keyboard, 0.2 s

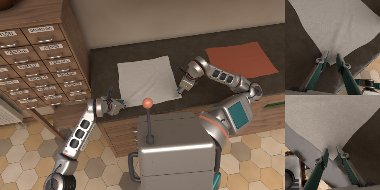R 186 911 619, -23 97 11, 45 0 89, 26. L -136 910 550, 37 75 55, 83 0 -56, 27. Camera 942, -3 83 55, 100 3 0

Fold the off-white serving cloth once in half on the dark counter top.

R> f6 s1 L> d1 f5 w1
